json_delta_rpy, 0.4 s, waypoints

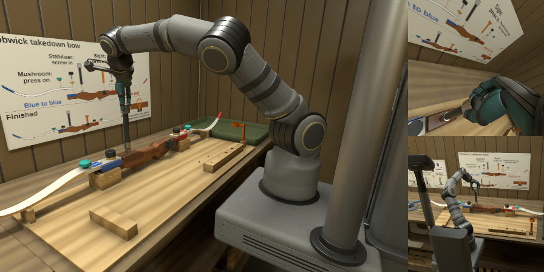R 585 70 249, 0 1 -100, 61 -80 -1, 22, tips 13 21 104, 20 55 105, 5 56 105. Base. Camera -30 578 388, 50 -82 -29, -85 -53 3

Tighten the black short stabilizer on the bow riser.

{"arm": {"position": {"x": 0.3, "y": 0.7, "z": -1.3}, "rotation": {"roll": -0.8, "pitch": 0.1, "yaw": -22.4}, "grip": 0.31, "thumb": {"thumb_x": 0.0, "thumb_y": -1.1, "thumb_z": 0.0}, "index": {"index_x": 0.0, "index_y": 2.2, "index_z": 0.3}, "middle": {"middle_x": 0.1, "middle_y": 1.1, "middle_z": 0.1}}, "base": {"forward": -0.2, "left": -0.2, "turn_left": 0.0}}
